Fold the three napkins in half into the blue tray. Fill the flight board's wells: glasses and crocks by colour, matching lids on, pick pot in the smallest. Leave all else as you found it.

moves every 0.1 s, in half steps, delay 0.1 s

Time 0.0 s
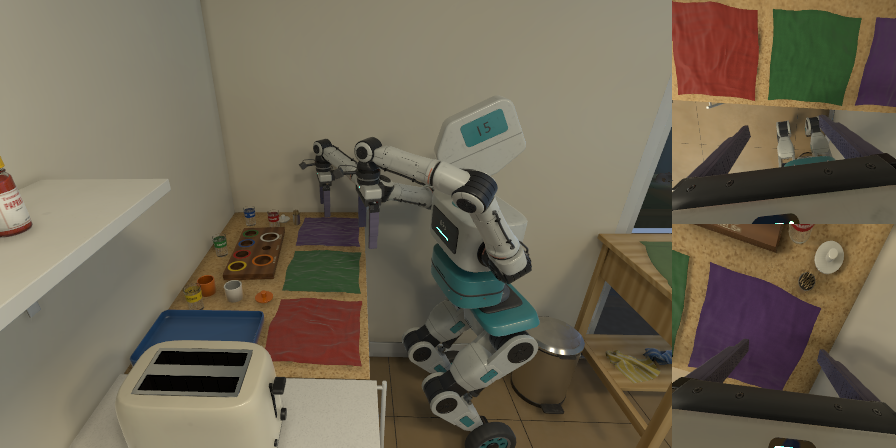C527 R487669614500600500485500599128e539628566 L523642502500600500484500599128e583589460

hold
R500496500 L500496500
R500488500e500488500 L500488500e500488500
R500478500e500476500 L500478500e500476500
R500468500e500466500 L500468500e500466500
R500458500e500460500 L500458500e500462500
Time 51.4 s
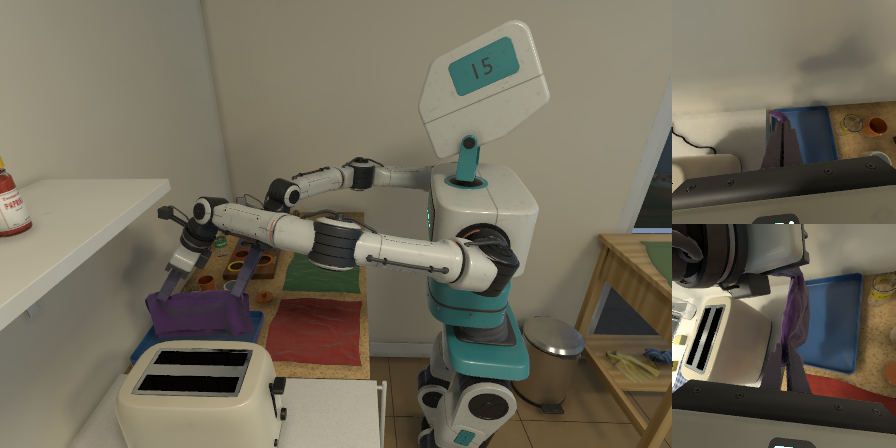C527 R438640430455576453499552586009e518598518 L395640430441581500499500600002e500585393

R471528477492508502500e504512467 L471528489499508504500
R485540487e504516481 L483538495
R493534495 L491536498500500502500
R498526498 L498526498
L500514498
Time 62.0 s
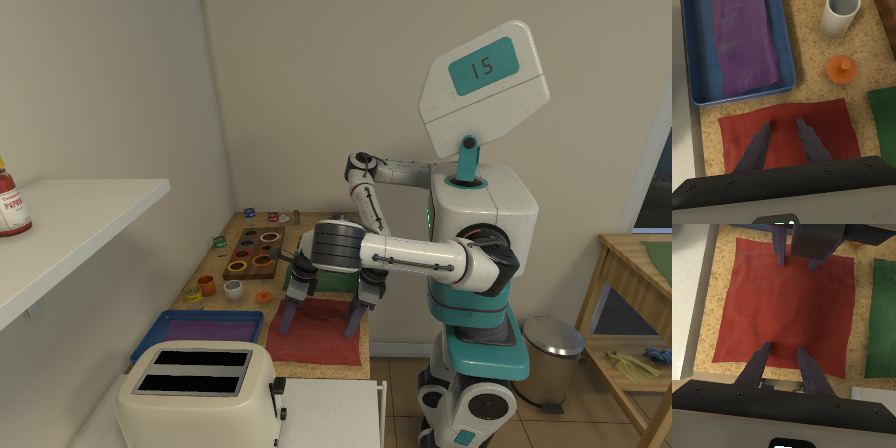C527 R506683449466594503508500600051e519592516 L462683453466594502508501600048e502583388

L500498500
R500500500
R500504500 L500504500
R500506498 L500508500
R500508498 L500512500
R500508498 L500510500
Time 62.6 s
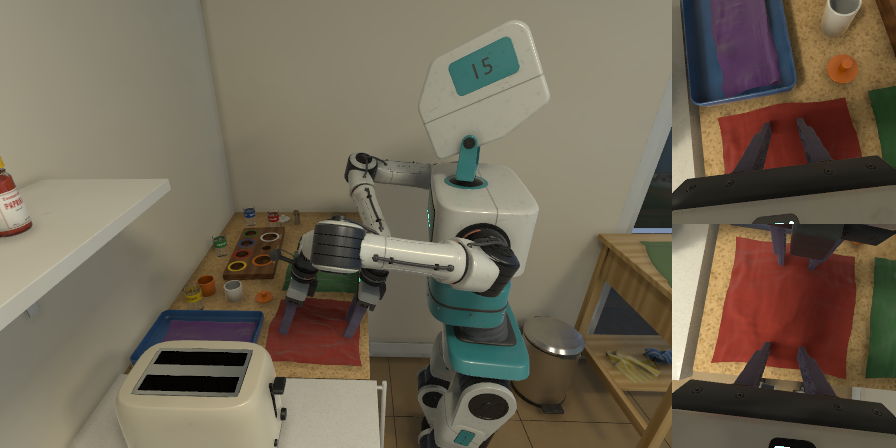C527 R506684449466594503508500600051e519593516 L462684453466594502508501600048e501583388

R500506498 L500508500
R500506498500500500497 L500508500
L500508500500500498503
R500506498500500498490 L500508500500500498496
R500506498500500498490
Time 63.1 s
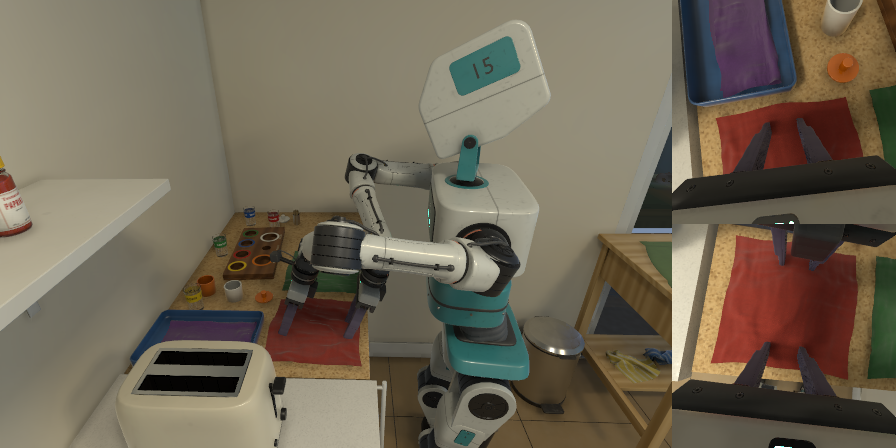C527 R506684448466594503508500600051e519593515 L462685453466594502508501600048e501584388

R500506502500500500503
L500508502500500500500
R500506502502500500497 L500506498500498500492
hold
R498506502500500498500 L499508496
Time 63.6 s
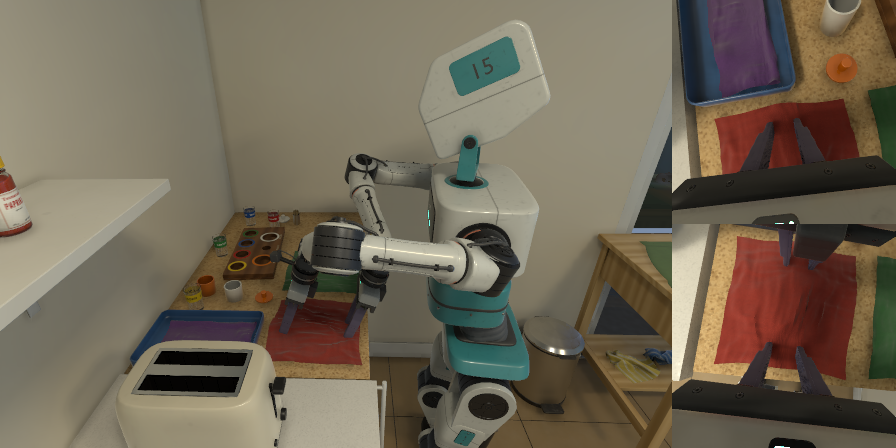C527 R506684448466594503508500600044e519593515 L462685453466594503508500600037e501584388

R498506502500500498494
R498506502500500500492 L499510496498500498495
hold
R500506500502500500495 L499510496498500500493
hold
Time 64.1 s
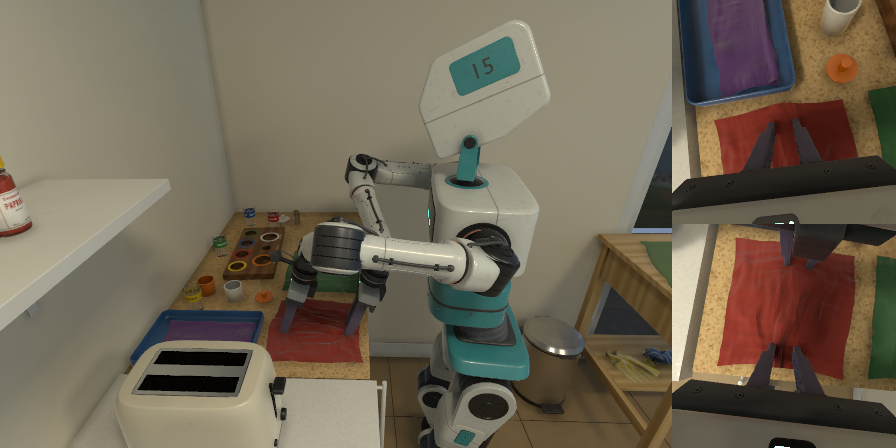C527 R506684448466594502508500600031e518593515 L462685453466594503508500600032e501584388

R500506500500500498493 L501510494500500498495
hold
R500506502500500500494 L501510496498498498493
hold
R500508500502498500495 L500508498498500498495
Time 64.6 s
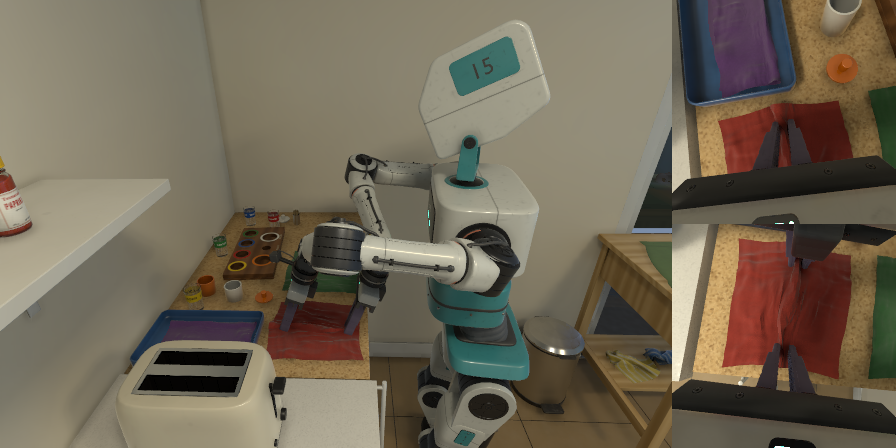C527 R506684448466594503509500600015e518593515 L462685453466594503508500600015e501584388

hold
R500506500500500498496 L499510496500500500496
hold
R500506502500500498495
L501508496
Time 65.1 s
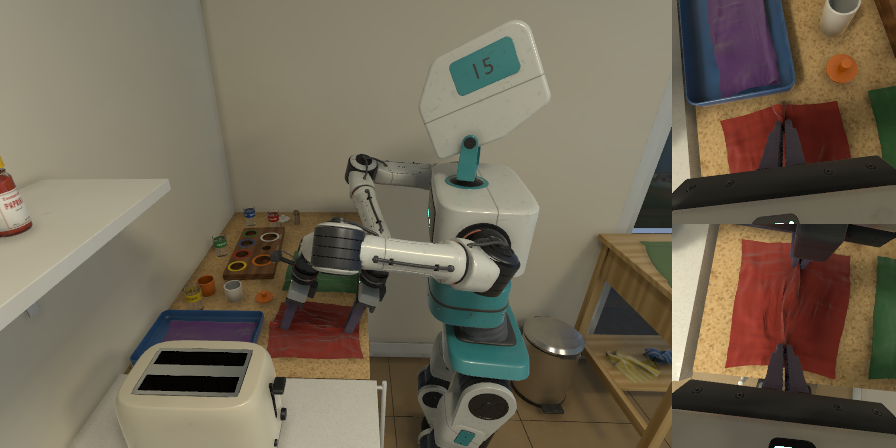C527 R506684448466594503508500600005e518593515 L462685453466594503508500600005e501584388

R500508500
L499508496498500498495
hold
R500506502
hold
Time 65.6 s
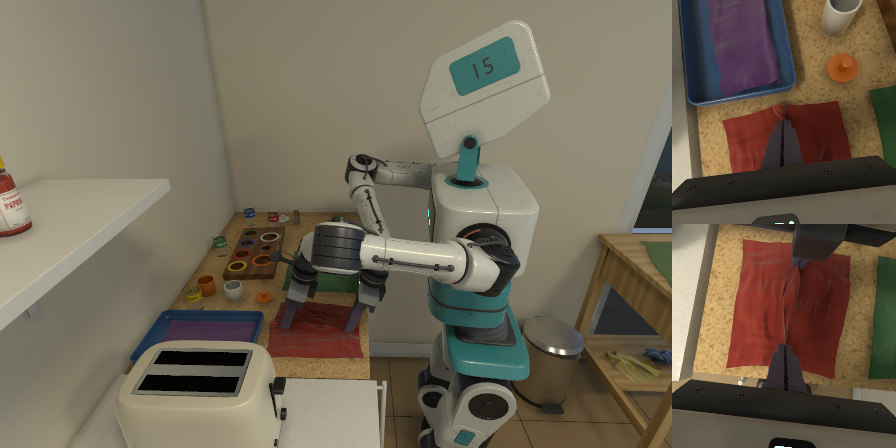C527 R506684448466594502508500600002e518593515 L462685453466594502508501600002e501584388

L500510498
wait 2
R500496500 L500498498
R500482502 L500486498
R500466500 L500468500
R502458500 L502458500
R500456500 L500456500
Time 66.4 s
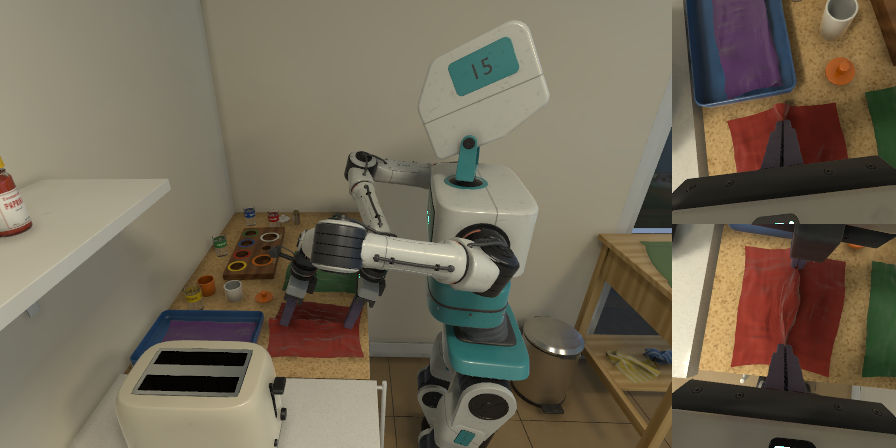C527 R506679448467594502508500600002e519592517 L462680453466594502508501600002e502582387

R500458500 L498456500
R500458500 L500456500
R500458500 L500456500
R500456500 L500458500
R500456500e509472502 L500458500
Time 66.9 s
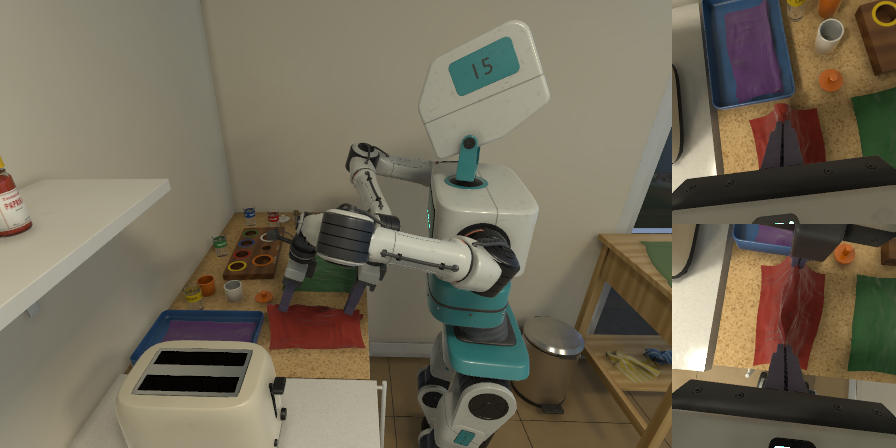C527 R506667448467594502508500600002e520586519 L462668453466594502508501600002e505577385

R500458500 L500458500
R500458500 L500456500e511478496
R498456500 L500456500e511478496
R498458500 L498456500e511480496
R496458501 L496458501
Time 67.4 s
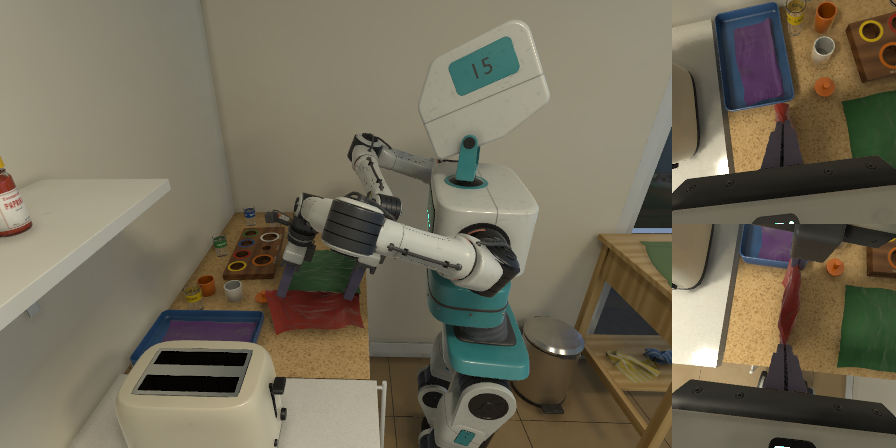C527 R506655448467594502508500600002e522579520 L462655453466594502508501600002e508571383

R494458501 L494458501
R492458500 L492458500
R490458500 L490460500
R492468500 L492468500
R494480501 L494478501
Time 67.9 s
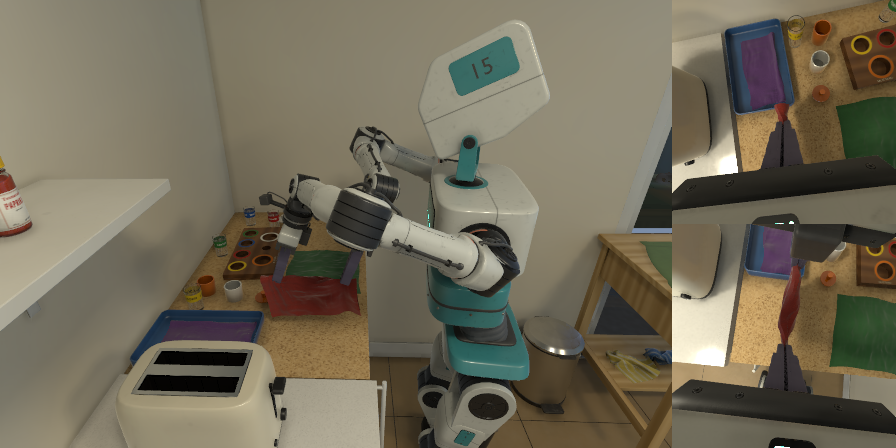C527 R504643448467594502508500600002e524575521 L460644453466594502508501600002e510567382

R498490500
hold
L500500500
hold
R500500500
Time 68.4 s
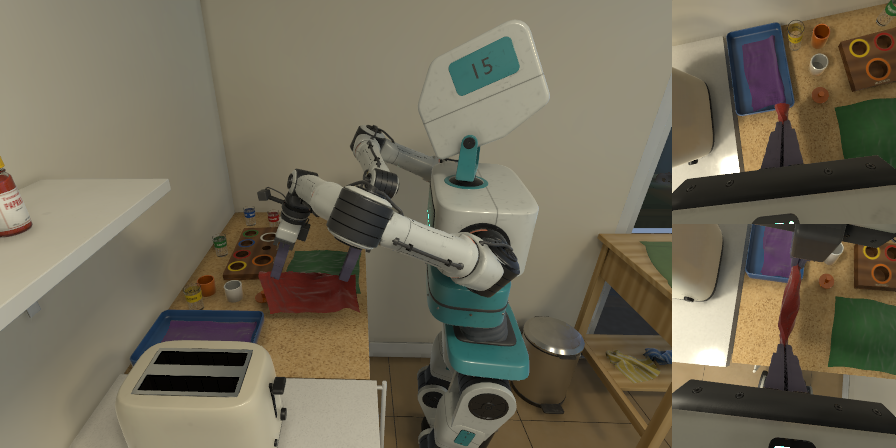C527 R504641448467594503508500600002e524574522 L460642453466594502508501600002e510567383

hold
hold
hold
hold
R485500497498500502500 L487498496500498502500
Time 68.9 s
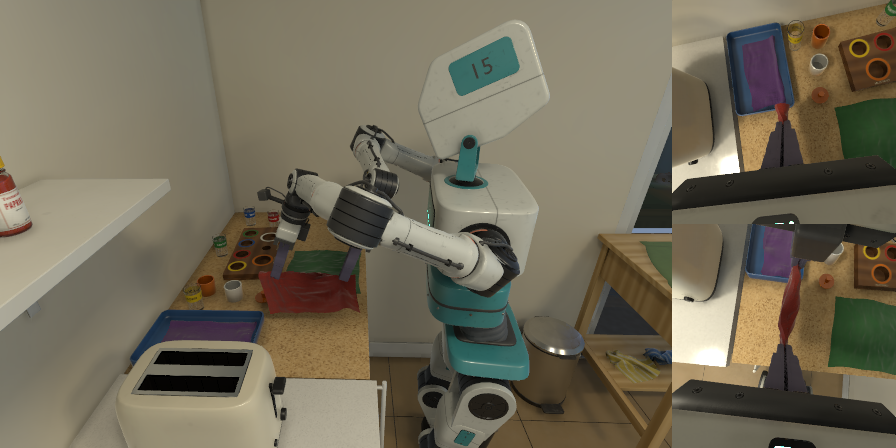C527 R504641448467594503508500600002e524574522 L460642453466594502508501600002e510567383

R470498494494500503500 L470496492501498504500
R457496490491498504500 L457496488501498504500
R449496490487498505500 L450496485501498506500
R447496488487500505500 L446496484502498508500e498504498
R446496486487500505500 L446494482502498508500e498504500
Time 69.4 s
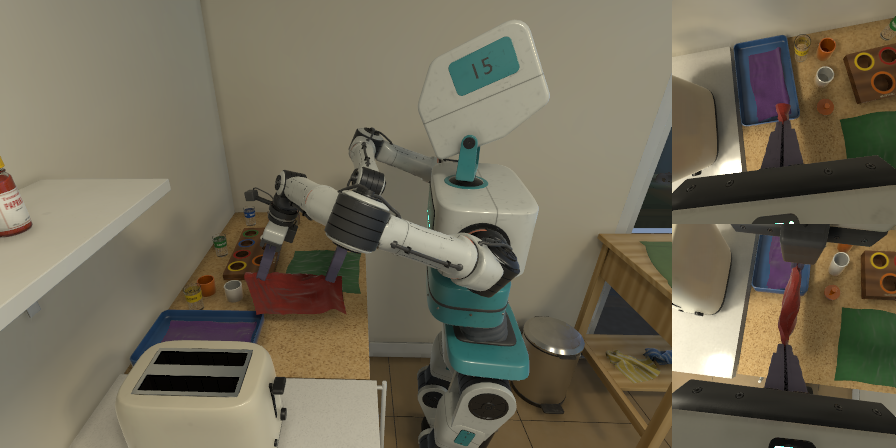C527 R494641446464593495507508599002e523576524 L450641450463593502506500600002e509568382

R446496486487498505500 L446494482501498506500e496508501
R446498486487498505500 L448498482501498506500
R446498486487500507500 L446498484500500508500
R448498486487500505500e497510507 L446496482500500508500
R446498486487500505500 L448496482502498508500
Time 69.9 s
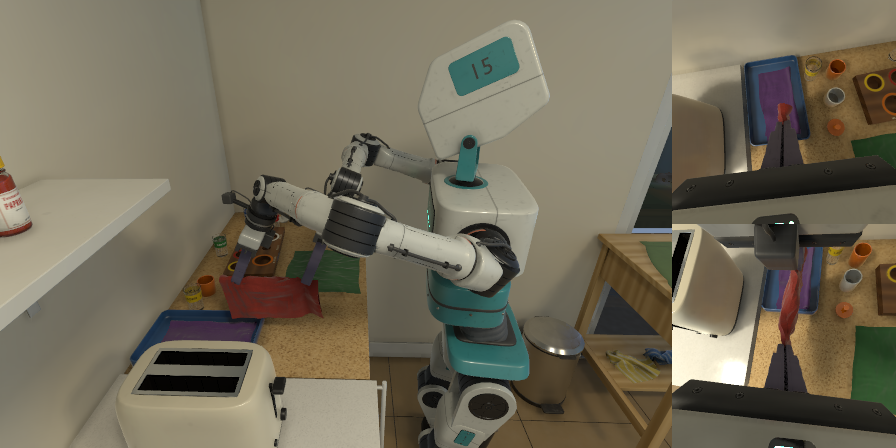C527 R479640442460590484506520598002e521581527 L435640445457590502505500600002e508571383

R446498486487500505500 L448498482502498508500
R448498484487500505500 L448500482500500508500
R448498484485500505500 L448498482500500508500
R448498482485500505500 L447498480502500508500
R447498480485500505500 L447498480502500508500
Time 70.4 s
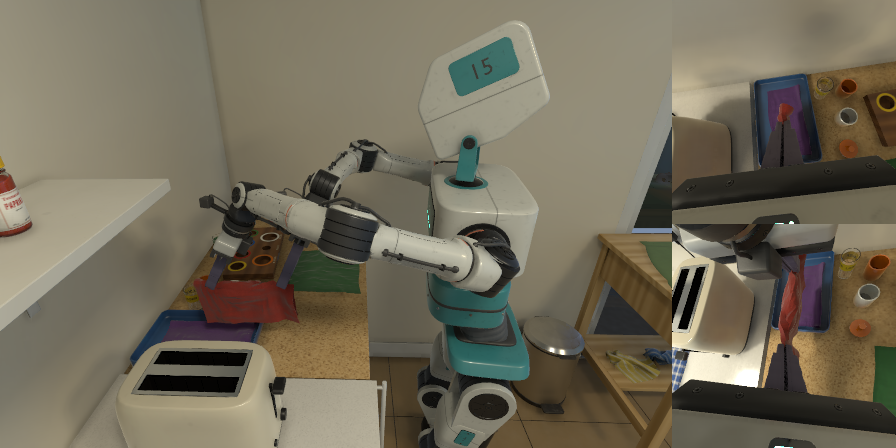C527 R464640438457586472505533594002e520586527 L420639440451587503505500600002e506575384

R449500477487500505500 L447502480500500508500
R449502479487502505500 L447502480500500510500
R449502479485502505500 L449502479500500510500
R449502477485502505500 L449500477500500510500
R448502475485502505500e498516480 L447502478500500510500
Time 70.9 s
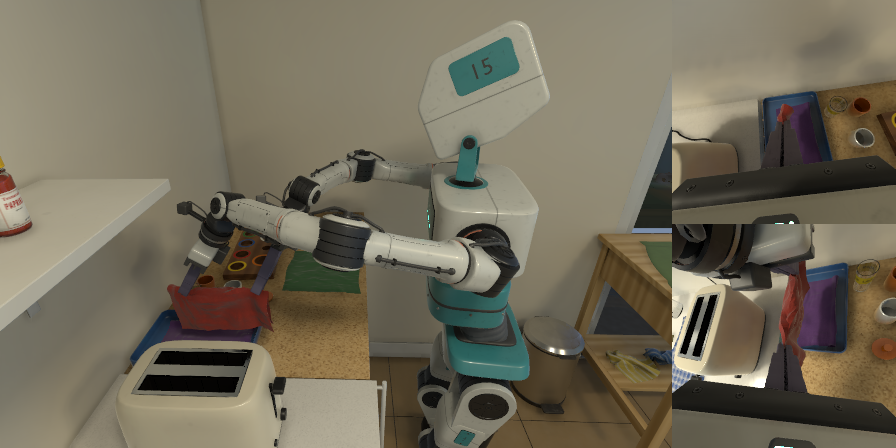C527 R449640433454580462504545589002e518593524 L406640434445583503505500600002e503580386

R448502475484502503500 L447504478500500510500
R450504475486502503500 L449506479502500508500
R453508477489502504500 L451506479502500508500
R459518479493500503500 L455514480
R466530482494500501500 L464522483499500504500
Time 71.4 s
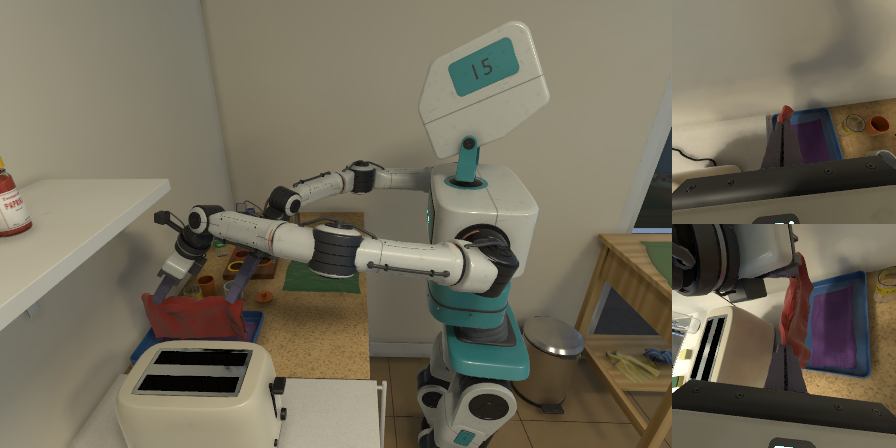C527 R435642426451573453504556583002e518599515 L392642428439579504505499600002e500586390

R477542486 L474528491
R488546490 L485532495
R495540495 L493528497
R498528498 L495518497
R500514498 L498510498
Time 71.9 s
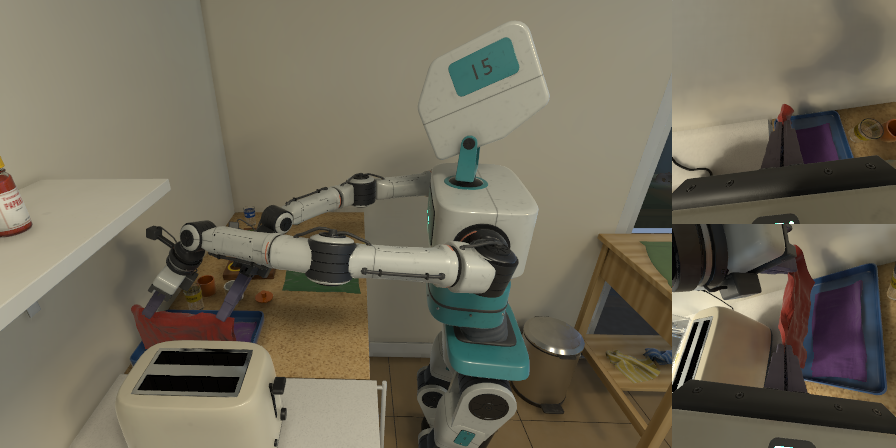C527 R431652424450572452504557582002e519606508 L387649426438578503505500600002e498593394

hold
hold
hold
hold
hold
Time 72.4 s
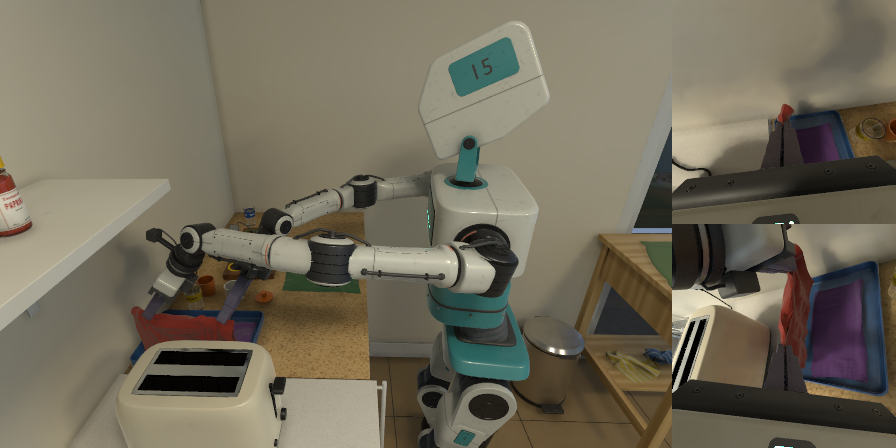C527 R430653424450572452504557582002e519607508 L387650426438578503505500600002e498593394

hold
R500506502 L500506500
R502514502 L500514500
R503520504 L498522502500498498500
R501522506 L499524506
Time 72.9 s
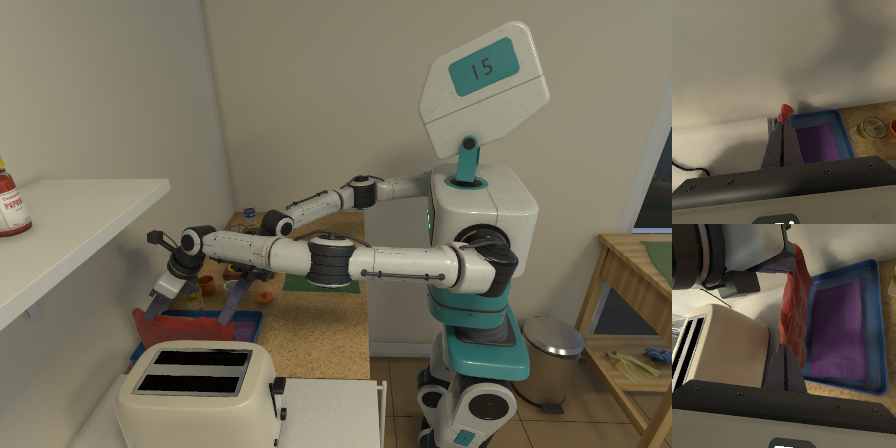C527 R431655424450572452504557582002e519608508 L387652426438579503505500600002e498594394

R500522510 L499522515
R501518514 L499520516
R503516518 L500520518
R504516520 L500518520
R501516518e498498523 L500516520
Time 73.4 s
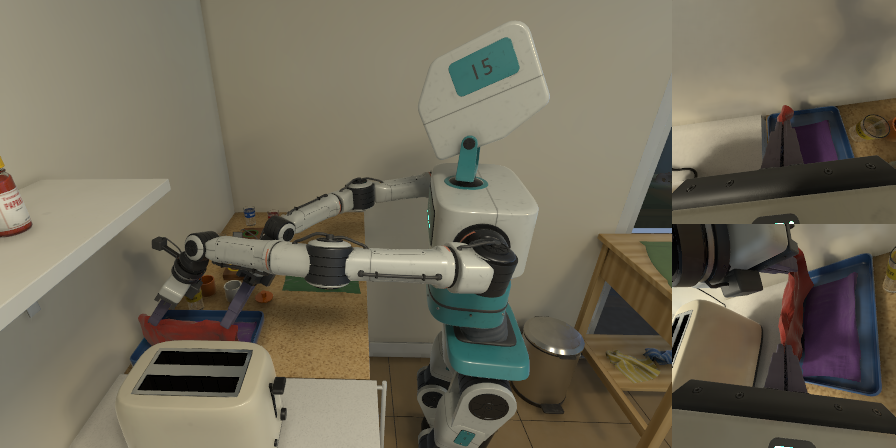C527 R431661427450572452504557582002e518611512 L387658430439579503504500600002e497597398

R501514518e498498521 L500516520
R501512518e498504519 L500516520
R501516518e500512518 L500518522
R502516520e498510519 L500518520
R501516518 L500518518
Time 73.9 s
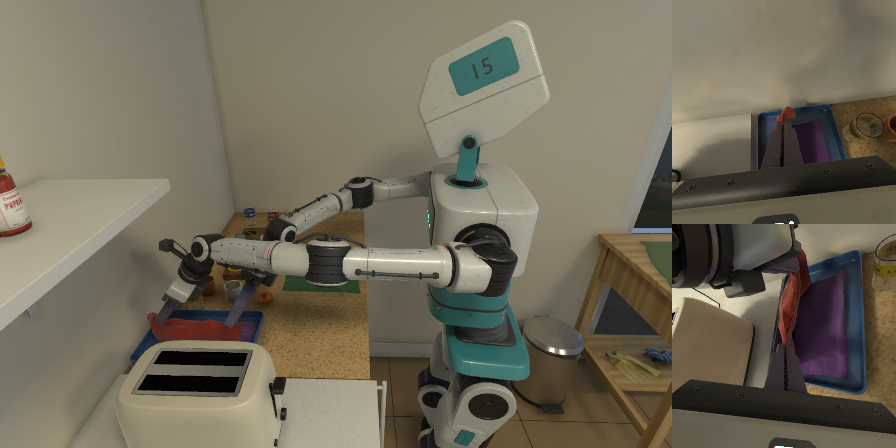C527 R431665433450572452504557582002e517612518 L387663436439579503504500600002e496599402

R501516518 L500518520
R503516516 L500518520
R501516518 L500518518
R501516516 L500518518
R501518516 L500520518
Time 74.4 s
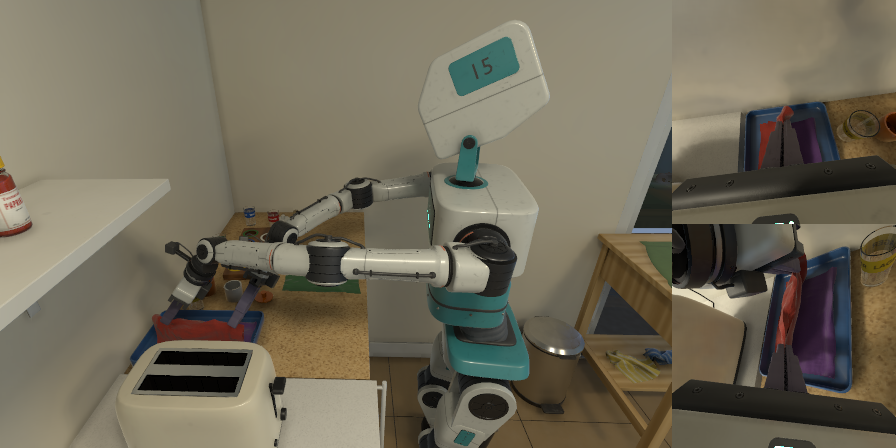C527 R431669438450572452504557582002e518615523 L388668441439579503504500600002e496603407

R501518516 L500520518
R503518516 L499520516
R503518516 L500520518
R501518516 L500520518
R501518514 L499520516
